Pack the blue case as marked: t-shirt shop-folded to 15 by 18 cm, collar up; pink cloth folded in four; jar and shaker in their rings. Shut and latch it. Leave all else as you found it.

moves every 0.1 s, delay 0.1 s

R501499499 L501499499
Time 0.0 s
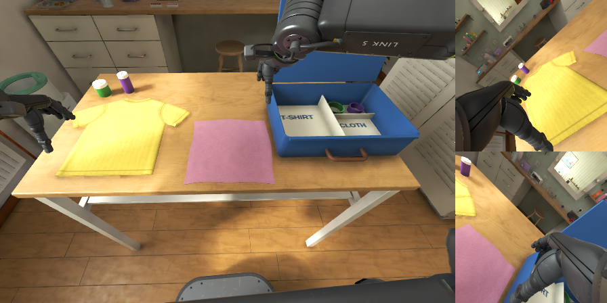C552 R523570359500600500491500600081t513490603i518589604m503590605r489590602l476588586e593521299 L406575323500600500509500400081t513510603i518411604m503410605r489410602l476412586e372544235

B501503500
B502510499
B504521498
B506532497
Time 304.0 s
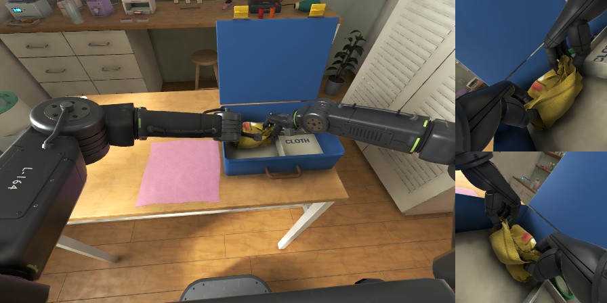C552 R534621364476597500450488586001t514537602i517551605m503551605r489545602l477545592e607560293 L508620362507599512490512401000t515459602i519449606m503452605r490457602l477456592e434558306

Rt498491502i500500499m501500500r500507500
R499498499t498490502i500501500m500501500l500506500
Rt498491502l500504500
Rt499494501i500502500m500502500r500503500l500504500
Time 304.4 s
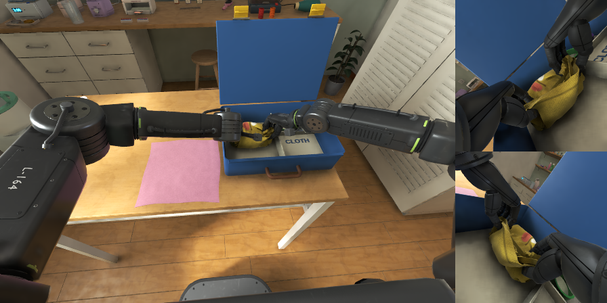C552 R534620364476597500450488586010t513529604i518551605m503551605r489551602l477552592e607560293 L508620362507599512490512401000t515459602i519449606m503452605r490457602l477456592e434558306

Rt500496500i500503500m500503500r500504500l500504500
hold
hold
Ri500501500m500502500r500501500l500501500
Rt500497500i500503500m500503500r500503500l500503500
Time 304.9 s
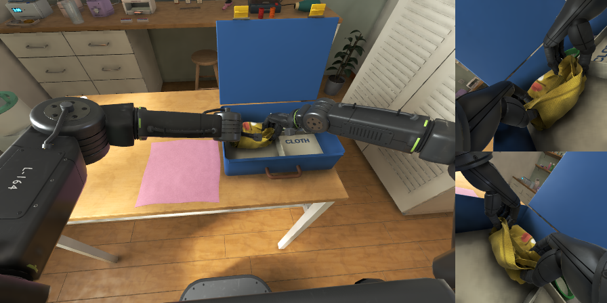C552 R534620364476597500450488586019t512523605i518555606m503555605r489555602l477557592e607559293 L508620362507599512490512401000t515459602i519449606m503452605r490457602l477456592e434558306

R499498498
Rt500498500
hold
R499499499
Rm500501500
R499497499500499500500
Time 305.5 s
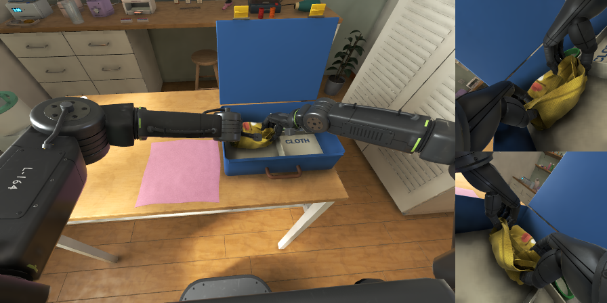C552 R534620364476597500450488586024t512521605i518558606m503557605r489558602l477559592e607559293 L508620362507599512490512401000t515459602i519449606m503452605r490457602l477456592e434558306

R499494499500498499500t500498500i500501500m500502500r500502500l499502500
R499488500500497498500
R499483501500496497500i500502500
R498479502500494497500t500498500i500503500m500502500r500502500l500502500
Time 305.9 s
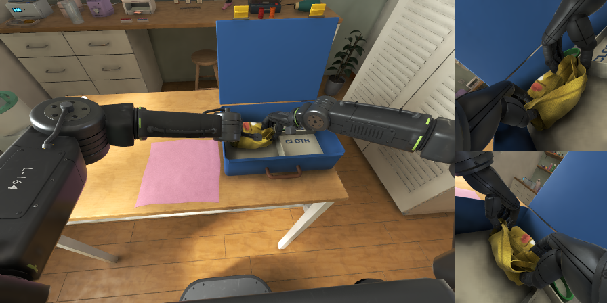C552 R534618364477597499449488585026t512520605i518558606m503559605r489559602l477561592e607559293 L508620362507599512490512401000t515459602i519449606m503452605r490457602l477456592e434558306

R498476503500492496500i500502500
R497479503500489496500t500497500i499503500m500503500r500503500l500503500
R496483504501487495500i499501500m500501500r500501500l500502500
R495488506501484495500t501496500i499504500m500504500r500504500l500504500
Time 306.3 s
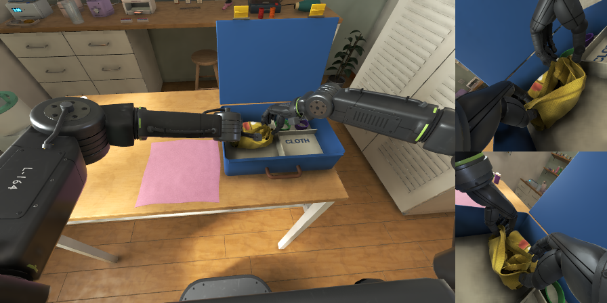C552 R534612365481598498441491580031t512518605i518562606m503561606r489562602l477563592e607556295 L508620362507599512490512401000t515459602i519449606m503452605r490457602l477456592e434558306

R493490508502482496500t501498500i500502499m500502500r500501500l500501500e487498512
R491492509502481496500t500496500i500506499m500505500r500504500l500504500
R489493509502481496500t500498500i500503499m501503499r500502500l500502500
R488494509502481496500t500495500i500506500m501506500r500505500l500505500
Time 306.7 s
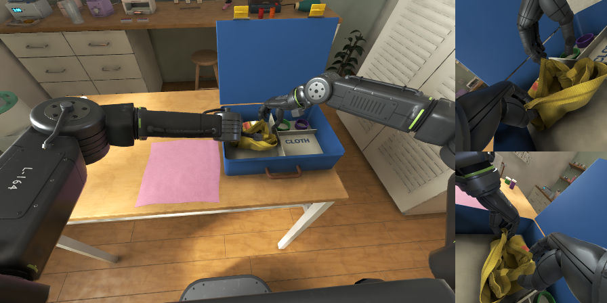C552 R532608368487599496426493567038t513515605i518566605m503565606r489564602l477566592e603555298 L508621362507599512490512401000t515459602i519449606m503452605r490457602l477456592e434558306

R487495509502480496500t500497500i500503500m501504500r500503500l500502500
R487496509502480496500t500495500i500505500m500506500r500505500l500502500
R486498509502480496500t500497500m500502500r501503500l500503500
R485502510503481496500t500496500i500505500m500502500r501504500l500505500
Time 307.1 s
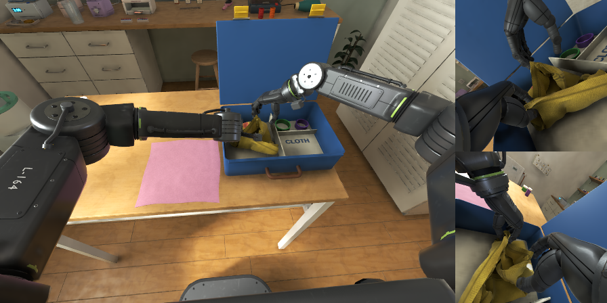C552 R529607371493600496413496548048t512510605i518571605m504571605r489569602l477570592e596556303 L508621362507599512490512401000t515459602i519449606m503452605r490457602l477456592e434558306

R484507510503481497500t500497500i500502500m500501500r500503500
R484514510503481497500t500496500m500503500r500503500
R484519509503481497500r500503500l500502499
R488522507503483497500t500497500i500501500m500503500
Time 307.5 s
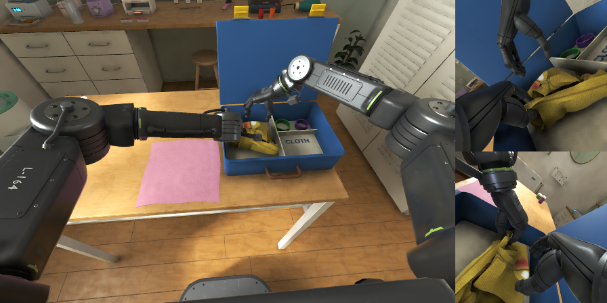C552 R524609375497600497404498527056t512506605i518575605m504573605r490574602l477575592e586559309 L508621362507599512490512401000t515459602i519449606m503452605r490457602l477456592e434558306

R492523503502486498500
R496523501502491498500
R498524499501496499500l500499501
R499522499e489509503
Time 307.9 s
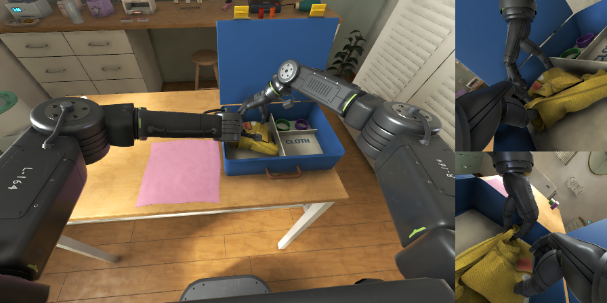C552 R521617377500600499400500510060t512503605i518576605m504576605r490576602l477577591e577564312 L508621361507599512490512401000t515459602i519449606m503452605r490457602l477456592e434558306

R500519499l501500500
R500514499l500501500
R499509498
R499505498
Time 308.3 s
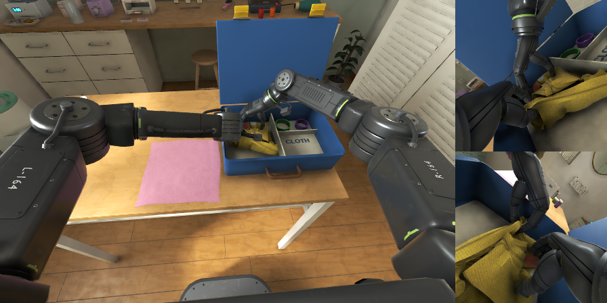C552 R521624377500600500400500509060t512503605i518576605m504576605r490576602l477577591e575566312 L508620361507599512490512401000t515459602i519449606m503452605r490457602l477456592e434558306

hold
hold
hold
L499499498
L499499497t500488494i498514495m501505498r500499500l500499500
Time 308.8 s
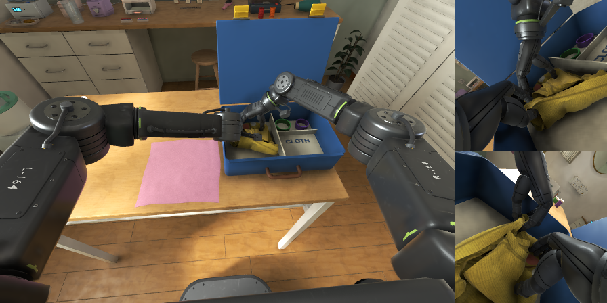C552 R521625377500600500400500509060t512503605i518576605m504576605r490576602l477577591e574567312 L508620361507599512490512401000t515459602i519449606m503452605r490457602l477456592e434558306

L499499496t499501499i498507497m500500499r500495500l499495500
L499499495t498510502i498503499m500498500r500494500l499493500e502497501
L499499495t498516502i498497499m500493500r500493500l500492500
L499499495t498513503i499498500m500496501
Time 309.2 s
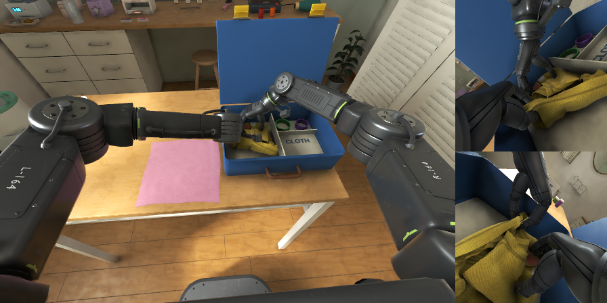C552 R521625377500600500400500509060t512503605i518576605m504576605r490576602l477577591e574567312 L508620360507599512490512401002t514465603i518451605m503451605r490452602l476450592e434558306

L499499495t499512501i500493500m500493500r500492500l500492500
Rt501500499 L499499495t500503500i500497500m500498500r500495500l500496500
L499499495t500505500i500493500m500494500r500492500l500493500
L499499495
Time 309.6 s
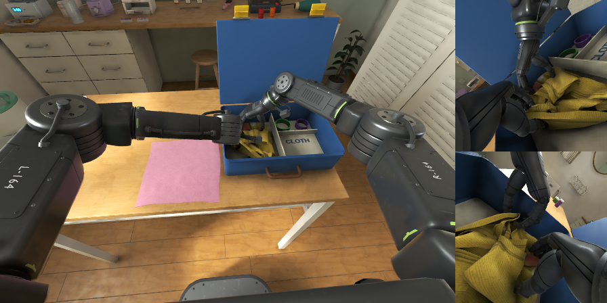C552 R521625377500600500400500509060t513503604i518576605m504576605r490576602l477577591e574567312 L508620359507599512490512401020t513477604i517445605m503445605r490444602l477443592e433557306

R500496499t500500501 L499496496
R500491499 L499493497i500499500r500499500
R499483499 L499487498t500501500m500499500l500499500
R499477498t500501500i500499500m500499500 L499482498t500502500i500499500m500499500r500499500
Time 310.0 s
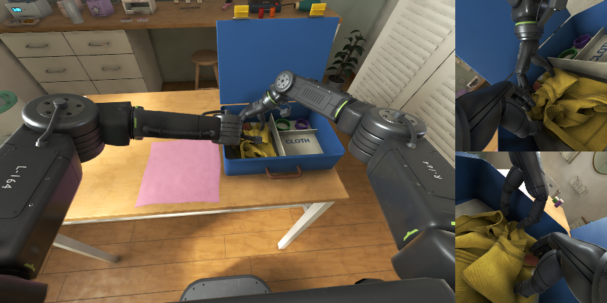C552 R521624377500600500400500509060t513503605i518576605m504576605r490576602l477577591e575566312 L507619358507599512490512401028t512481605i517440605m503440605r490440602l477438592e433556306

R499474498500501500500i500498501r500498500l500499500 L499480498
R500474498499503500500t500507500i500494501m500498500r500494500l500494501 L499480498t500501500
R501476498499506501500t500501500i500498500m500498500r500499500l500498501 L499481498499503500500
R502478498498510502500t500504500i500498500r500496500l499498499 L499482497499506499500
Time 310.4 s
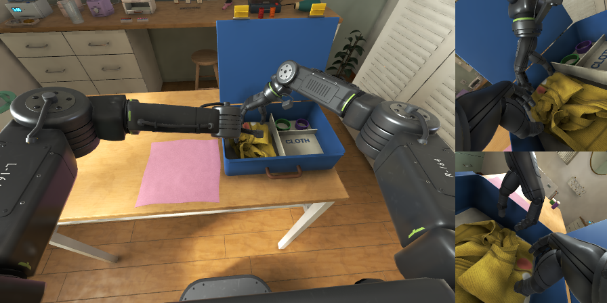C552 R521616377500600500401500511054t513507605i518572606m504575605r490572602l478571593e577563312 L507613358507599512489512401030t512482605i517439605m503440605r490439602l477438592e432553306

R504481497497512503500t500512499i500494500m500495500r500500499l499503499 L499483497498509499500
R506482496497514503500t500503500i500497500r500498500l500500499e516489495 L499484497498510498500e490489498
R508483495497514503500t500504500i500496500r500499500 L498485497498510498500
R509484493497514503500t500498500i500499500m500498500r500497500l500498500 L498486497499510498500
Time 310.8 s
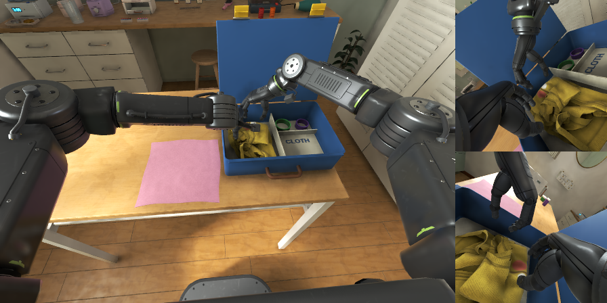C552 R523609377497600497403498525044t513513605i518568606m504570605r490571602l477572592e582560310 L507607357509599509480511403030t512482605i517439605m503440605r490439602l477438592e429550305

R511486493497514503500m500498500l500498500 L498488497499510498500
R513488492497514503500t500501500i500498500m500497500r500498500l500498500 L498489497499509498500
R515489491497514503500t500503500m500499500r500497500l500497500 L499492497499508499500
R515490490497513503500t500511498i500494499m500498499r500496500l500496500 L499495497499506499500
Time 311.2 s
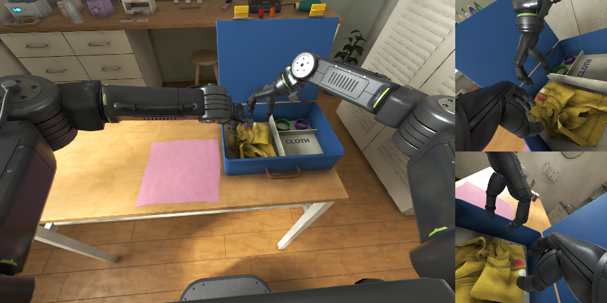C552 R526605375493600494409496541042t513513605i518566606m504567605r490568602l477569592e589557307 L507604356512599506469510405030t512482605i517439605m503440605r490439602l477438592e425547304

R516493490497513502500t499500500i500499500m500499500
R515495491497512502500t500506499i500495499m500497500r500498500
R512497493498509502500t500497500i500500501m500499500 L499499499
R508498494498506501500t500502500i500498500
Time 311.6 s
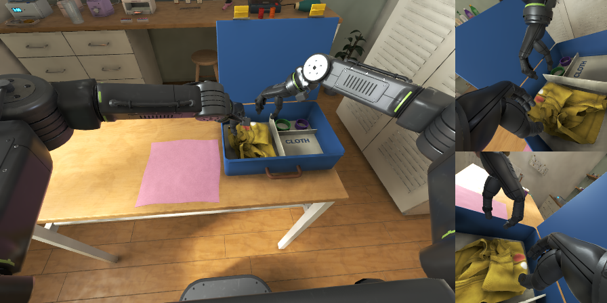C552 R532603372489599492416495554032t513519604i518562605m504565605r490564602l477566592e597555303 L507603356513599505466509407030t512482605i517439605m503440605r490439602l477438592e424547304

R504499496499503501500t500497500i500501500m500498500
Rt500498501
hold
Ri500501500
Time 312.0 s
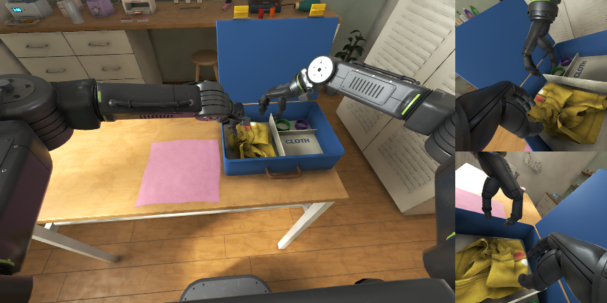C552 R533603371488599492418495557034t513516605i518563605m504563605r490564602l477566592e599555301 L507603356513599505466509407030t512482605i517439605m503440605r490439602l477438592e424547304

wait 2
L500500498499499500500
L502500497499497501500t500499500i500501500r500501500
L505501496499495501500
L508502495499493502500m500501500l500501500
L509504494498492502500
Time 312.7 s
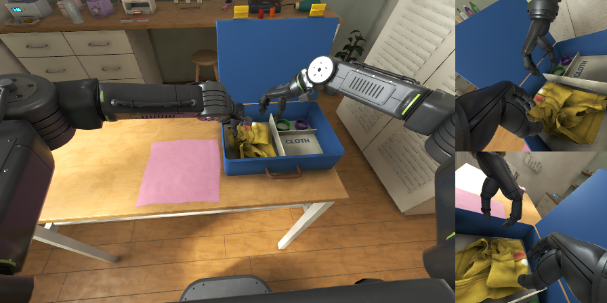C552 R533603371488599492418495557035t513516605i518563605m504563605r490564602l477566592e599555301 L508603356512599504468508406029t512481605i517440605m503440605r490439602l477438592e425547304

L509505493498491503500t500499500r500501500
L509507494498491503500i500501500m500501500
L508509494498490503500i501500500r500501500l500501500
L507510495498490503500t500499500i500501500m500501500
